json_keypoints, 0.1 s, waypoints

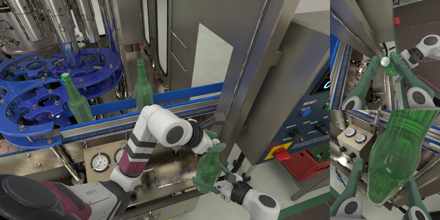R 476 59 982, 31 90 -29, 95 -33 0, 100. L 475 58 1165, 60 -47 -64, -62 -79 -1, 27. Head 29 43. Camera 125 40 1591, 64 35 -68, 48 -88 0
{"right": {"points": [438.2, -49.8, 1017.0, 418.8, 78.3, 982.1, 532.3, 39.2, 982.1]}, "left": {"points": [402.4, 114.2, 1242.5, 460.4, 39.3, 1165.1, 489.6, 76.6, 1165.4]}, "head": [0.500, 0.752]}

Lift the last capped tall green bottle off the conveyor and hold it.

{"right": {"points": [437.1, -50.1, 1018.4, 436.7, 71.5, 983.4, 512.3, 45.5, 983.7]}, "left": {"points": [400.5, 114.8, 1245.1, 466.9, 50.2, 1168.1, 479.7, 66.5, 1168.2]}, "head": [0.514, 0.741]}
